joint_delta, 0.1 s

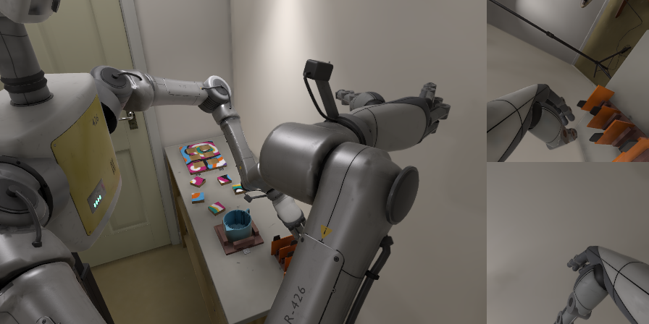R joints 50 49 -7 109 -115 52 -84, 646 -107 734, 24 97 -8, 97 -24 2, 104, tips 9 -10 133, 25 112 135, 7 113 135, -11 113 131. L joints 53 56 -97 99 -13 -17 53, 612 162 147, 45 7 -89, -30 95 -8, 14, tips 16 -35 134, 25 -66 136, 6 -66 135, -11 -67 131. Torso joints 924. Camera 421 -551 917, 2 83 -56, 100 -4 -2

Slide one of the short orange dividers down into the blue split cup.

R500500500500500500500500 L493502505499495502499501t500500500i500500500m500500500
